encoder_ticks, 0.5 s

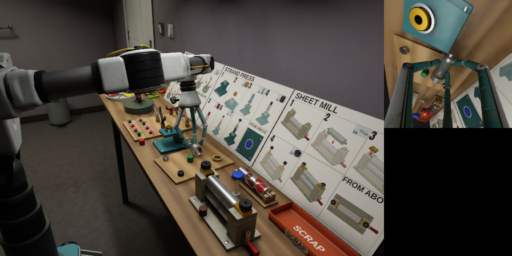R joints 103 14 -106 64 -87 91 -134, 643 -60 36, 2 -25 -97, 100 5 1, 33, tips 0 -29 201, 17 7 199, -19 9 199. Torso joints 299. Base. Camera 305 -928 533, 32 85 -42, 93 -36 0
3216,2210,837,2776,1057,3080,518,33,0,-29,201,17,7,199,-19,9,199,299,0,0,2048

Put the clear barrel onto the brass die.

3246,2467,947,3110,1020,2857,764,16,0,-16,198,11,-1,196,-11,-1,196,299,0,0,2048
